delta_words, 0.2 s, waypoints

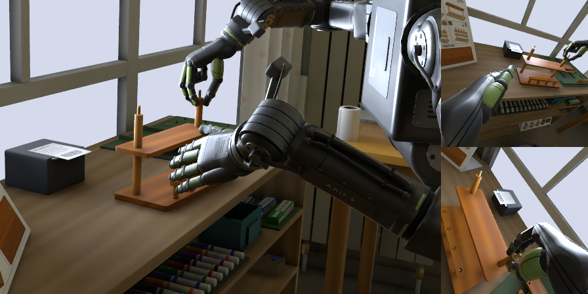R -25 300 1511, -5 100 0, -98 -5 -17, 7, tips 14 36 124, 24 56 125, 6 59 126, -10 42 56, -22 42 51. L 51 310 1045, 35 57 74, 92 -7 -38, 28, tips 56 -104 74, 26 -141 100, 4 -153 102, -18 -145 97, -40 -123 85. Base. Camera 469, 2 26 97, 100 -6 0

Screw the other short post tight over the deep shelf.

R left 1 down 1 near 2 cw 25 close 7t502510497i499496498m500493498r500500500l500500500 L right 0 tipaway 0 close 1t500500501i500497496m500500500r500500500l500500499 B500500500
